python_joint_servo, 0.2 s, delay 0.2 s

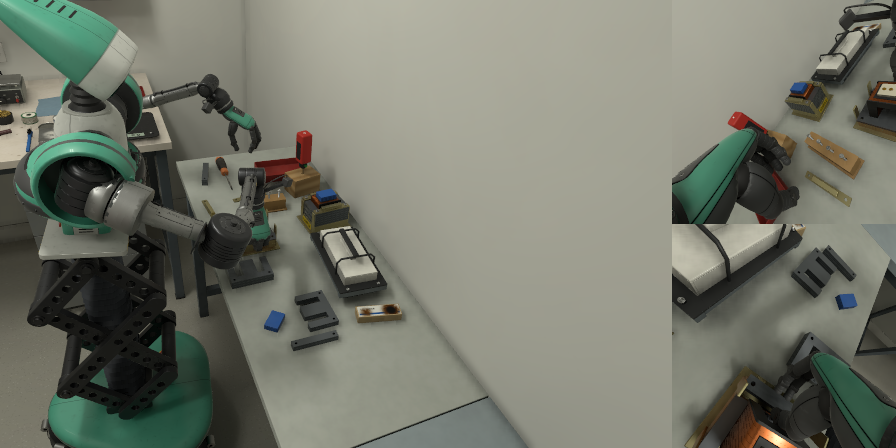R joints 70 20 -89 96 64 -94 158, 406 20 47, -8 47 -88, 14 -87 -48, 15, tips 14 29 124, 23 59 126, 4 58 126, -11 43 56, -22 42 51. L joints -10 58 22 131 62 -76 8, 406 319 194, 1 0 -100, -96 30 -1, 29, tips 15 -25 124, 21 -69 126, 4 -69 125, -12 -70 122, -28 -72 109. Torso joints 297. Base. Camera 238 -1173 1005, 26 76 -59, 96 -26 8
right.servo_j([1.230, 0.353, -1.550, 1.684, 1.118, -1.636, 2.757])
right.gripper.move(0.015)
right.move_thumb(0.014, 0.029, 0.124)
right.move_index(0.023, 0.059, 0.126)
right.move_middle(0.004, 0.058, 0.126)
right.move_ring(-0.011, 0.043, 0.056)
right.move_little(-0.022, 0.042, 0.051)
left.servo_j([-0.181, 1.016, 0.376, 2.280, 1.089, -1.319, 0.147])
left.gripper.move(0.029)
left.move_thumb(0.015, -0.025, 0.124)
left.move_index(0.021, -0.069, 0.126)
left.move_middle(0.004, -0.069, 0.125)
left.move_ring(-0.012, -0.070, 0.122)
left.move_little(-0.028, -0.072, 0.109)
torso.move(0.297)
base.move(0.000, 0.000, 0.000)

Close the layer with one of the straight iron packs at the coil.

right.servo_j([1.231, 0.350, -1.550, 1.683, 1.119, -1.638, 2.759])
right.gripper.move(0.020)
right.move_thumb(0.014, 0.027, 0.123)
right.move_index(0.022, 0.062, 0.125)
right.move_middle(0.004, 0.061, 0.125)
right.move_little(-0.021, 0.041, 0.052)
left.servo_j([-0.183, 1.014, 0.379, 2.280, 1.090, -1.319, 0.144])
left.gripper.move(0.030)
left.move_little(-0.027, -0.072, 0.109)
